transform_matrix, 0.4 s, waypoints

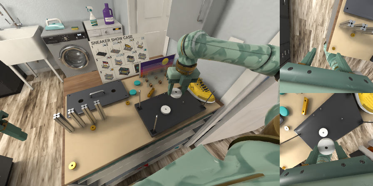R 354 -329 1060, 0 1 -100, -39 -92 0, 50. L 381 260 1100, 0 -1 -100, 0 -100 1, 66. Base. Head -26 47. Camera 124 -35 1414, 61 -30 -73, -43 -90 0
right matrix: 0.922 -0.388 -0.005 0.354 -0.388 -0.922 0.005 -0.329 -0.006 -0.003 -1.000 1.060; gripper: 0.050
left matrix: 1.000 0.001 0.000 0.381 0.001 -1.000 -0.009 0.260 0.000 0.009 -1.000 1.100; gripper: 0.066
base: 0.000 0.000 0.000
head: -0.449 0.822

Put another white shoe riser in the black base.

right matrix: 0.921 -0.389 -0.003 0.368 -0.389 -0.921 -0.001 -0.426 -0.003 0.002 -1.000 0.998; gripper: 0.040
left matrix: 1.000 0.001 0.000 0.381 0.001 -1.000 -0.008 0.260 0.000 0.008 -1.000 1.100
head: -0.448 0.822
